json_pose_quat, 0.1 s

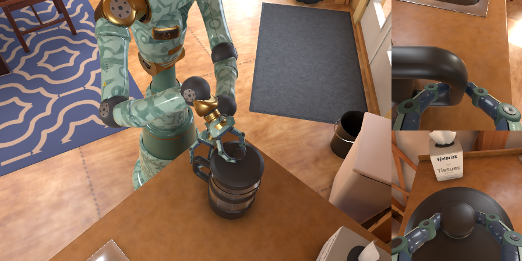R 532 -215 227, 82 0 -58, -1 -100 0, 24, tips 0 -17 95, 0 18 96. L 419 -237 84, 18 -80 -57, -97 -22 0, 11, tips 0 12 97, 0 -10 97. Camera 742 -564 827, -43 43 -79, 70 71 1
{"right": {"position": [0.532, -0.215, 0.227], "rotation": [0.001, 0.888, -0.003, 0.460], "gripper": 0.024, "thumb": [0.000, -0.017, 0.095], "index": [0.000, 0.018, 0.096]}, "left": {"position": [0.419, -0.237, 0.084], "rotation": [0.290, 0.694, -0.552, 0.361], "gripper": 0.011, "thumb": [0.000, 0.012, 0.097], "index": [0.000, -0.010, 0.097]}}

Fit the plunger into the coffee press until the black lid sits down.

{"right": {"position": [0.533, -0.214, 0.209], "gripper": 0.009, "thumb": [0.000, 0.013, 0.076], "index": [0.000, -0.023, 0.060]}, "left": {"position": [0.419, -0.237, 0.083], "gripper": 0.000, "thumb": [0.000, 0.008, 0.095], "index": [0.000, -0.003, 0.094]}}
